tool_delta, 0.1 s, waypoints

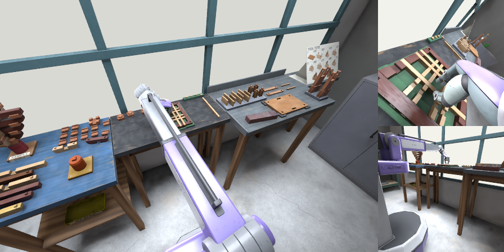R -143 618 779, 3 100 2, 85 -3 53, 19, tips 15 31 122, 23 65 123, 6 65 123, -9 31 78, -18 32 70. Base. Camera 1487, 0 68 73, 100 0 0

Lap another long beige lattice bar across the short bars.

R497517502504500500499t500500500i500500500m500500500r500500499l501500499 B500499500
